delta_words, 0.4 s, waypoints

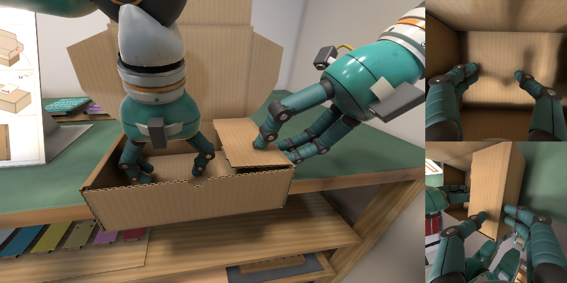R 89 123 200, -62 77 16, 77 56 32, 29, tips 0 -24 146, 12 22 146, -12 22 147. L -68 179 214, -8 96 27, 99 4 13, 64, tips 0 42 146, 12 -40 147, -12 -40 147. Base. Head -9 30. Camera 1051, 0 50 87, 100 0 0

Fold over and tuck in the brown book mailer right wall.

R left 1 down 27 away 5 tipaway 5 cw 6 tipright 15 close 2t500502499i500500501m500500500 L left 1 down 7 near 2 tipright 1 open 1t500500500i500500500m500501501 B500500500 E501499
